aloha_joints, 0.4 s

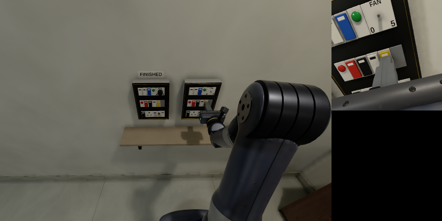R joints 15 26 118 -18 -56 11, 579 -78 1035, 100 0 2, 0 -100 0, 0. Torso joints 423. Base. Camera 23 152 1459, 77 -1 -64, -2 -100 0
[0.260, 0.457, 2.051, -0.320, -0.985, 0.191, 0.00, 0.423, 0.000, 0.000, 0.000]

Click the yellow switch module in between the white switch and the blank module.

[0.330, 0.382, 2.147, -0.395, -0.934, 0.215, 0.33, 0.423, 0.001, 0.000, 0.000]
